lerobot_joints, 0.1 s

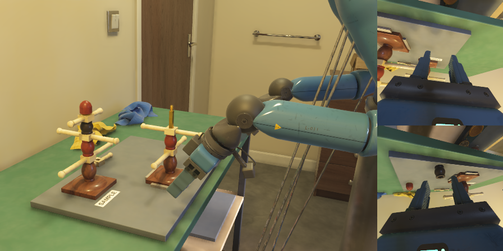R joints -25 -46 132 5 -41 -8, 288 -103 88, 61 35 -71, -50 86 0, 48. L joints 8 -43 138 6 -59 -10, 311 230 102, 59 0 -81, 0 100 0, 42. Torso joints 721. Base. Camera 66 898 480, 31 -90 -32, -94 -34 4
{"right_j1.pos": -25.2, "right_j2.pos": -46.1, "right_j3.pos": 131.7, "right_j4.pos": 5.1, "right_j5.pos": -40.7, "right_j6.pos": -7.5, "right_grip.pos": 52, "left_j1.pos": 8.4, "left_j2.pos": -42.8, "left_j3.pos": 137.5, "left_j4.pos": 5.8, "left_j5.pos": -59.2, "left_j6.pos": -10.0, "left_grip.pos": 45, "t1.pos": 721.1, "forward.pos": 0.0, "left.pos": 0.0, "turn_left.pos": 0.0}

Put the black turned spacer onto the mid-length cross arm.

{"right_j1.pos": -25.0, "right_j2.pos": -45.6, "right_j3.pos": 131.3, "right_j4.pos": 5.4, "right_j5.pos": -40.8, "right_j6.pos": -7.9, "right_grip.pos": 52, "left_j1.pos": 8.1, "left_j2.pos": -42.7, "left_j3.pos": 137.5, "left_j4.pos": 5.5, "left_j5.pos": -59.3, "left_j6.pos": -9.6, "left_grip.pos": 45, "t1.pos": 721.1, "forward.pos": -0.1, "left.pos": -0.1, "turn_left.pos": 0.0}
